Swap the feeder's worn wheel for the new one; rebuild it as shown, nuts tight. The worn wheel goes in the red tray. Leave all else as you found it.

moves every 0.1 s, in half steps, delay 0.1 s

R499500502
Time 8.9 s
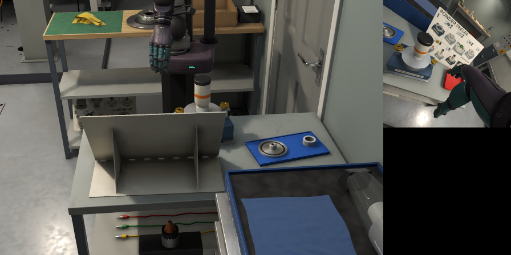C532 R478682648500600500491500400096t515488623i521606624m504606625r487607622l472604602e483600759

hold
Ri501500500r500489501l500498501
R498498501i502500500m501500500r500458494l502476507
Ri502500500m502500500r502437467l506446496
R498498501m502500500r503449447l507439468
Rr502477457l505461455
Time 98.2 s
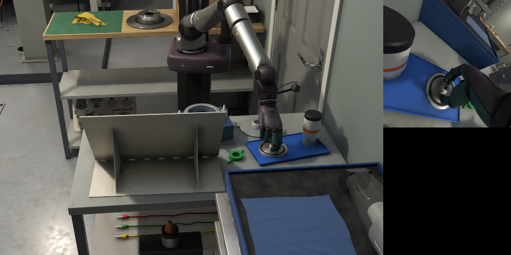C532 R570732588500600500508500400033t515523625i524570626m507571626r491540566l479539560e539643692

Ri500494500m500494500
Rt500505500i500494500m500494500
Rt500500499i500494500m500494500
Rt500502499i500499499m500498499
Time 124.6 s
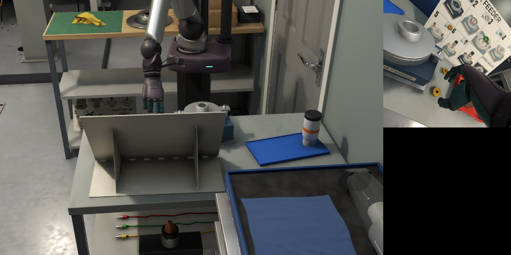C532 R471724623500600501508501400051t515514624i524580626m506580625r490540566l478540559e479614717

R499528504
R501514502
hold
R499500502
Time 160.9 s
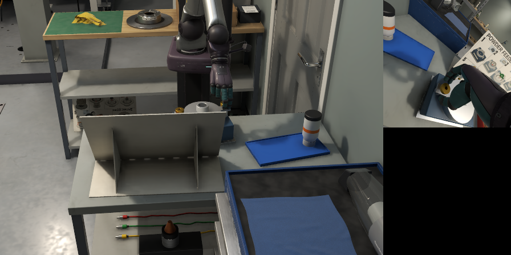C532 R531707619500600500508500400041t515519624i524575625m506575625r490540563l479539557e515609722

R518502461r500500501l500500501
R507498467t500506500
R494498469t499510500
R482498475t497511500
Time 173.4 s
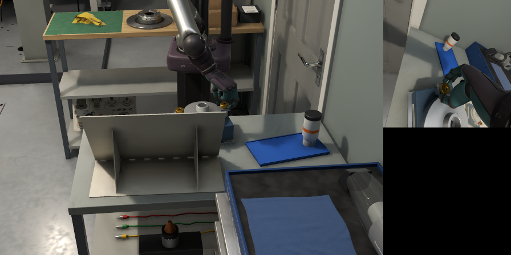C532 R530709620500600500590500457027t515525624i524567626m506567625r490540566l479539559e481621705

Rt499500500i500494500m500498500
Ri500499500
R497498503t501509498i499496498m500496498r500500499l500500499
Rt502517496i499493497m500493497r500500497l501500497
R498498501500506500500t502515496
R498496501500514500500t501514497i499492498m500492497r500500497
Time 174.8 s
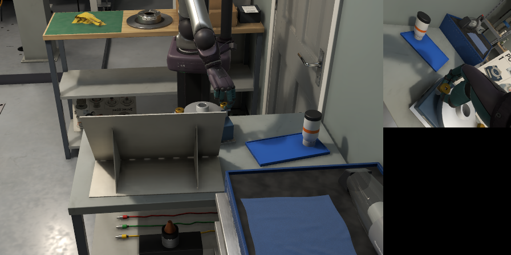C532 R530709620500600501544501410022t514527624i524564625m506565625r490541558l479540553e498611716

R497498503500584500500i498489496l500501499e615500528
R498498501499586502500t505519494r500501499
R498498501499588502500
R497498503499588504500
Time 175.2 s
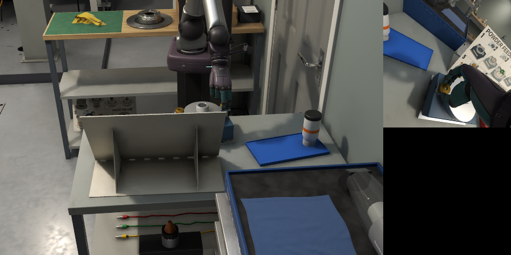C532 R530709619501600501496501400021t513528624i525563625m507565625r490542557l478541552e517610721

R497496503499584504500t507519494m499488495r500501499
R497496503499570504500
R497496503499550502500t510519494i497490497
R497496503501530502500
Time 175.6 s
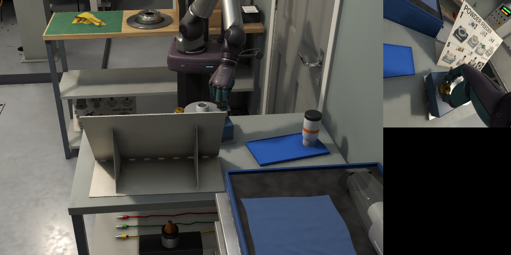C532 R531709619501600500450500413021t512528624i525563625m507566626r490542556l478541551e537615723

R497496503502514501500
hold
Rt511520494
hold
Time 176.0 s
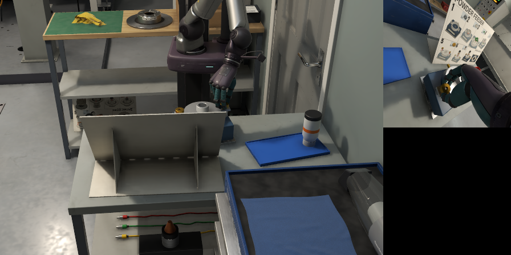C532 R531709619500600500440500420021t512528624i524563625m507566626r490543556l478541551e540617723

hold
R497498503t506510498i499495499m499493498
Rt499500500i500499500m500499500
Rt500498500i500502500m500502500
Rt500496500i500504500m500504500
Rt501490500i500512499m500510499r500499502l500499502
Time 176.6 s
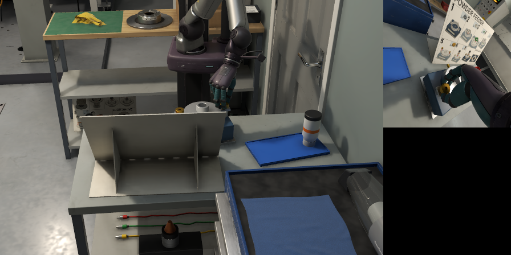C532 R530709619500600500440500420025t512526624i525565626m507567626r490543556l478541551e540617723

Rt502479500i501525499m500521499r500497503l500499504
Rt502480500i499523499m500520499r500498506l500499503
Rt502487500i498514500r500499504l501499505
Ri498503500
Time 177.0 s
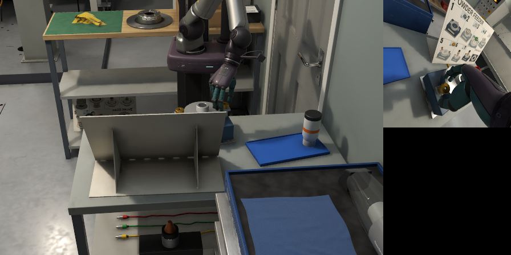C532 R530709620500600500440500420063t514508624i525587625m507586625r490540559l478540554e540617723

Rr500500502l501499504
Rr500500502l500500502
Rr500500502
Rr500500502l500500501
Rr500500502
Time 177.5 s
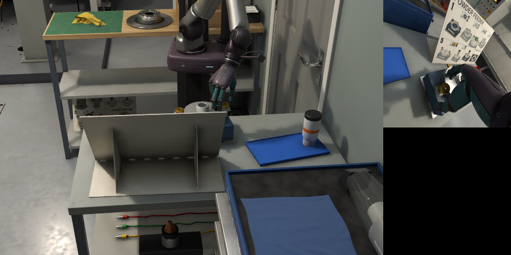C532 R530709619500600500440500420072t515503624i524590625m507590625r490540564l479539559e540617723

R497490503
R497478503
R502466501500498500500
R509460498500496500500
R527462493500486500500
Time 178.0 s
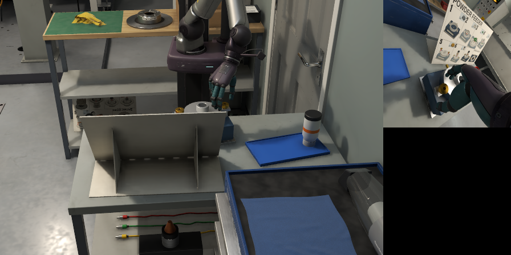C532 R530706620500600500440500420072t515503624i523590625m507590625r490540566l479539560e539616724

R552464485500476500500
R579466475498464499500
R603468471500454500500
R614470466500450500500
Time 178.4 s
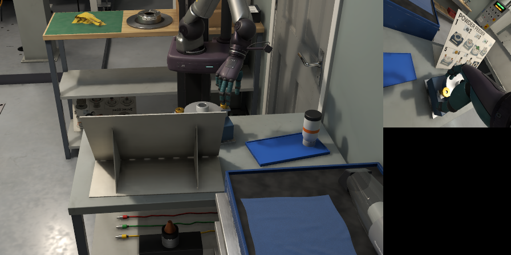C532 R538700617500600500450500414072t515503624i523590625m507590625r490540566l479539560e538615724

R621470465500448500500
R621476464499448498500
R623480466499448498500
R623484466499450498500
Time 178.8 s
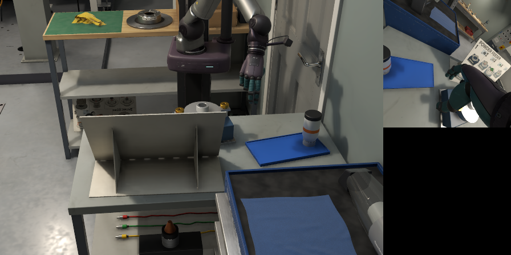C532 R558695611499600501478500403072t515503624i523590625m507590625r490540566l479539560e538617719

R625490466500452500500
R624498468500454500500
R625508471499454498500
R619518473499456498500
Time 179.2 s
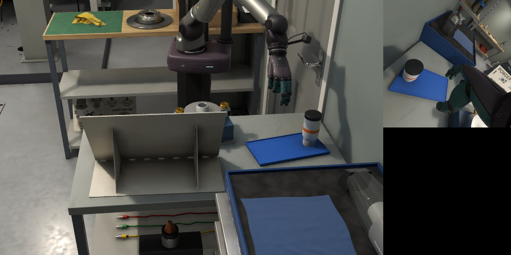C532 R580694604499600501507501400072t515503624i523590625m507590625r490540566l479539560e539624711

R610526475499460498500
R589530478501468498500
R560526485
R536518491499492498500
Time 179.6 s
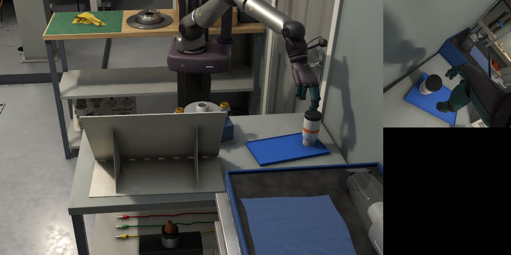C532 R599698599499600501530501405072t515503624i523590625m507590625r490540566l479539560e543635701

R519508497
R510504501
hold
hold
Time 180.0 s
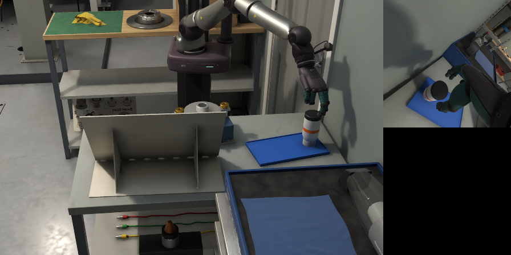C532 R604700598500600500534500406072t515503624i523590625m507590625r490540566l479539560e545640698

hold
hold
R499506502
R499516502
R499528502
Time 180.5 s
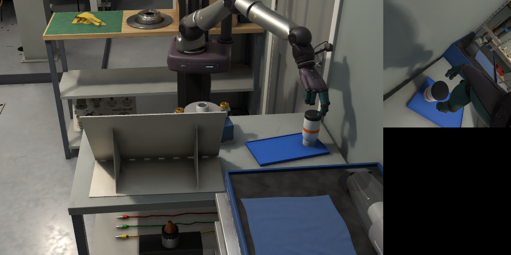C532 R605701598500600500534500406072t515503624i523590625m507590625r490540566l479539560e545640698

R498534501
R498536501
R497536503
R499534504
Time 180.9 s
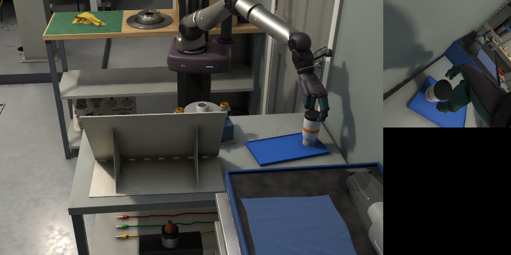C532 R605706598500600500534500406072t515503624i523590625m507590625r490540566l479539560e546642698

R499528504
R497518503
hold
hold
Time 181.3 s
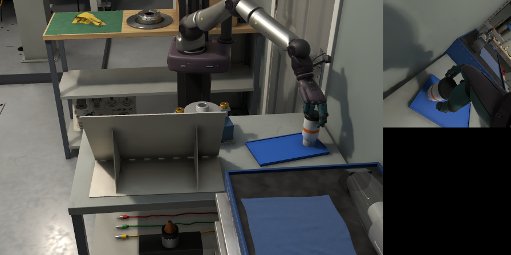C532 R605712598500600500534500406072t515503624i523590625m507590625r490540566l479539560e547643697

hold
hold
Rt500506500i500494500m500495500
hold
Ri500494500m500495500
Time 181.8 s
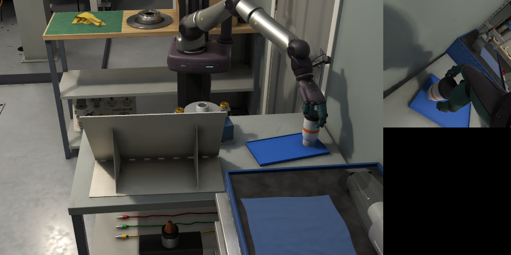C532 R605712598500600500534500406067t515506624i523587625m507588625r490540566l479539560e547643697

Rt500505500i500494500m500495500
Rt500505500i500495500m500495500
Ri500495500m500495500
Rt500504500i500495500m500495500
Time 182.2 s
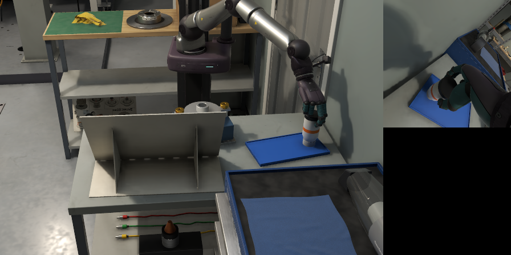C532 R605712598500600500534500406054t515512624i523581625m507582625r490540566l479539560e547643697

Rt500504500i501500500m500496500
Rt500505500i500498500m500498500
Rt501519497i499491499m499493498r500501498l500500498
Rt503531493i498484497m499486496r500500497l501500497
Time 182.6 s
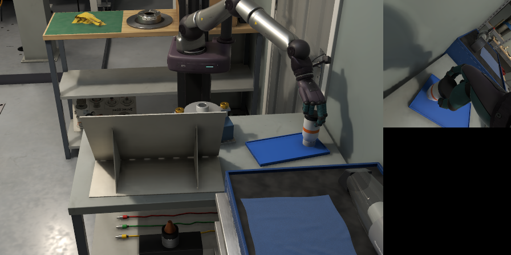C532 R605712598500600500534500406051t515513624i524580625m507580625r490540565l479539560e547643697

Rt503535491i498482497m499483496
R498496501t503536490i498480496m500481495r500500497l501501497
R498486501r500500497
R499474502m500482495l500500498
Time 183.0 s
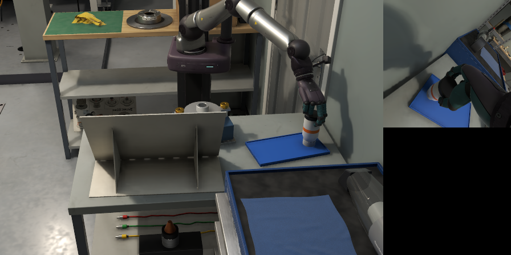C532 R605712598500600500534500406048t515515624i524578625m506578625r491540562l479540556e547643697

R499460502r500500497l500500498
R497454503
R482454506r499501497l500501498
R463456509500502500500
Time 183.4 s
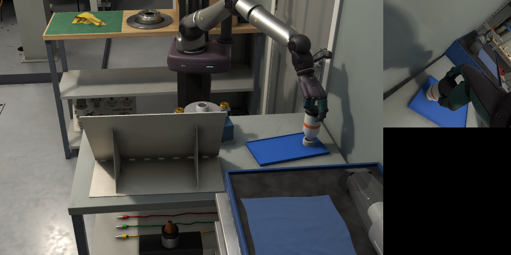C532 R605706598500600500534500406048t515515624i524578625m506578625r491540559l479540554e546642698

R430452515500504500500
R402448520500506500500r500501499l500501498
R382444523500508500500
R374444525500510500500
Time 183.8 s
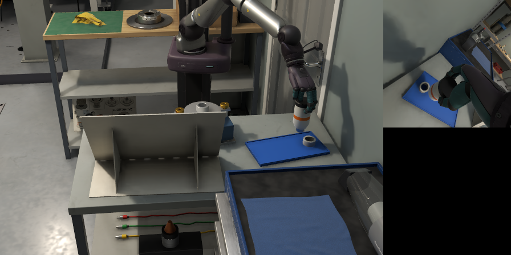C532 R593699600500600500531500405048t515515624i524578625m506578625r490541557l478541552e540633701

R374448525502510501500r500502499
R372450524502510501500
R371450526500510500500
R369452526500510500500
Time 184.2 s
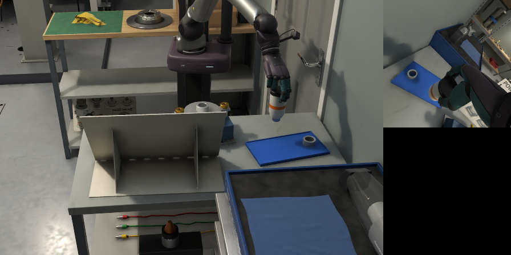C532 R571690604500600500526500403048t515515624i524578625m506578625r490543556l478542551e529620709

R369452526500510500500
R369454526501510502500
R369458526501512502500
R369460526500512500500
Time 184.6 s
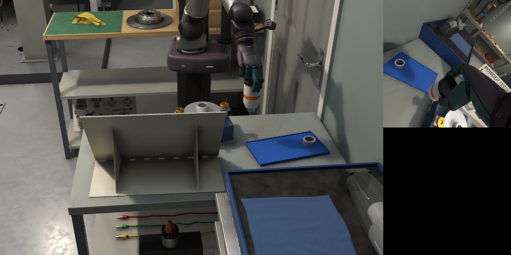C532 R549683608500600500520500402048t515515624i524578625m506578625r490543556l478542551e519612717

R367462525500514500500
R367466525500512500500
R369480526500512500500
R378496524500510500500
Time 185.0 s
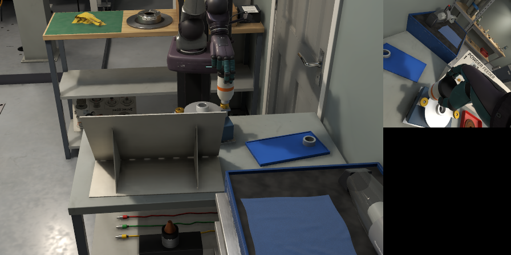C532 R527677612500600500512500401048t515515624i524578625m506578625r490543556l478542551e511607724

R402508520
R430510515
R463508509
hold
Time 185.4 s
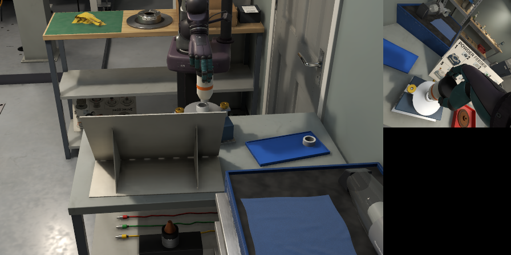C532 R511678615500600500509500400048t515515624i524578625m506578625r490543556l478542551e505606728

hold
hold
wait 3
R497506503t502541487i498478495m500480494
R497514503t503542486i498477495
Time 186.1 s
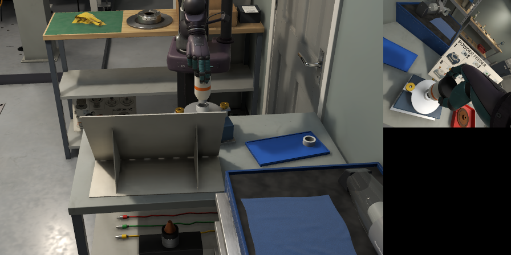C532 R510679615500600500509500400048t515515624i524578625m506578625r490543556l478542551e505605728

R497520503m500479494
R499522504
R499520504
R499520504
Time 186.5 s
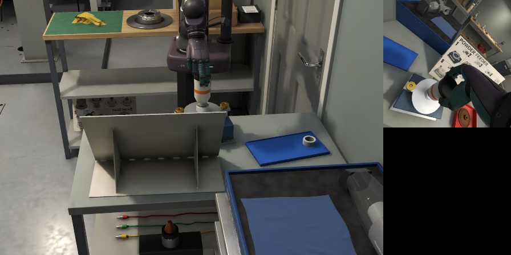C532 R510682615500600500509500400048t514515624i524578625m507579625r490543556l478542551e505606728

R498518501
R498520501
R498520501
R497520503
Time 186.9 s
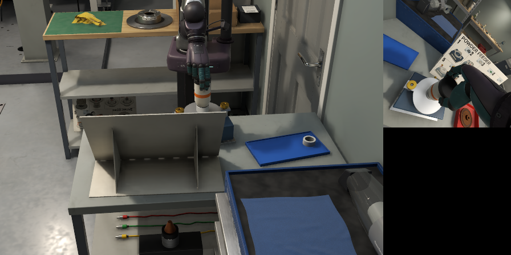C532 R510686615500600500509500400047t514515624i525578625m507578625r490543556l478542551e505606727

R497524503
R497530503
R497530503
hold
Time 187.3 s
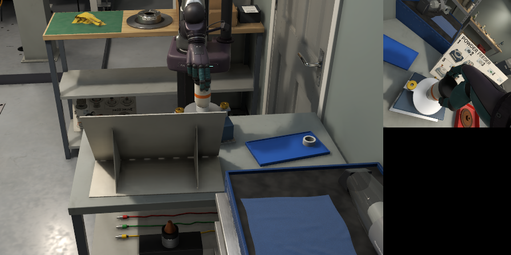C532 R511686615500600499509499400047t514515624i525577625m507578625r490543556l478542551e505606726

R496520501
R496510501
R495502503
R497496503
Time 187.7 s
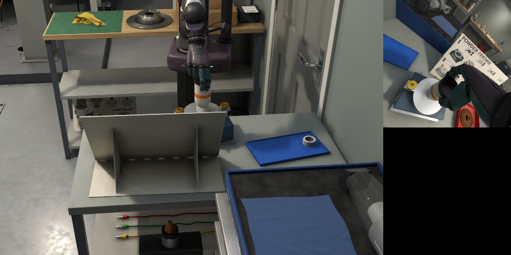C532 R511686615500600500509500400047t514515624i525577625m507578625r490543556l478542551e505606726

R497492503
R495488503
hold
hold
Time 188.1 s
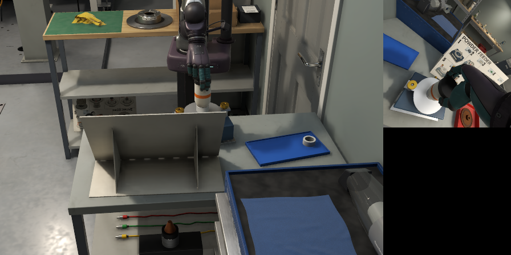C532 R511686615500600500509500400048t514515624i525578625m507578625r490543556l478542551e505606726

hold
Rt502523496i498489499m499489498
Rt500499500i500499500m500499500
Rt500498500i500502500m500502500
R498492501t500496500i500504500m500504500
Rt500489499i500510499m500510499r500499502l500499501
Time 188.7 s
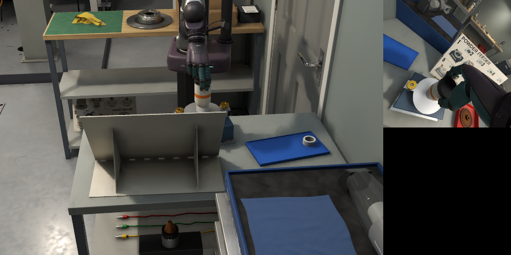C532 R510685615500600500509500400053t514513624i525580626m507581626r490543556l478542551e505606727

Rt501487499i499515499m500513499r500496504l501498505
Rt501492500i499508500m500507500r500499505l500499504
Rt501498500i499501500m500501500r500499503l500499503
Rr500501504l500499504
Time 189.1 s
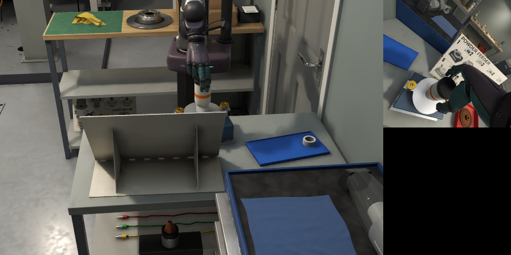C532 R510685615500600500509500400076t515501624i524593625m507592625r490541560l478540555e505606727

Rt500502500l501499504
Rr500501503l501500504
Rr500500502
R497492503
R497480503
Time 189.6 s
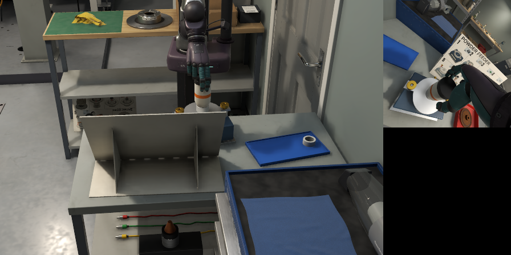C532 R510685615500600500509500400072t515503624i524590625m507590625r490542564l479539559e505606727

R498464501r500499501
R498452501
R499440502
R498432506
